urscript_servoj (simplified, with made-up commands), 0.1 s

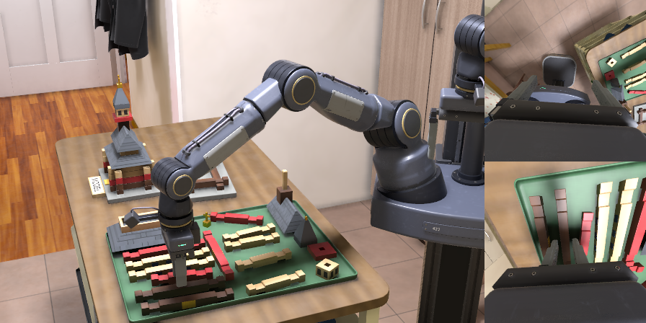R joints 32 51 -17 52 -2 65 18, 497 -594 48, 0 0 -100, -86 -51 0, 28. L joints -49 30 -1 80 -13 85 50, 373 -58 319, 0 0 -100, 0 -100 0, 110. Torso joints 578. Base. Camera 1584 -170 838, -88 -23 -42, -25 97 -1
right: servoj([0.5671, 0.8840, -0.2897, 0.9007, -0.0396, 1.1404, 0.3218])
right: rq_move(190)
left: servoj([-0.8472, 0.5222, -0.0194, 1.3923, -0.2253, 1.4919, 0.8762])
left: rq_move(0)
set_torso([0.578])
set_base([0.000, 0.000, 0.0000])

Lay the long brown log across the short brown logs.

right: servoj([0.5733, 0.8995, -0.2881, 0.9001, -0.0376, 1.1243, 0.3200])
left: servoj([-0.8471, 0.5229, -0.0194, 1.3915, -0.2253, 1.4921, 0.8762])
set_base([0.000, 0.000, 0.0002])
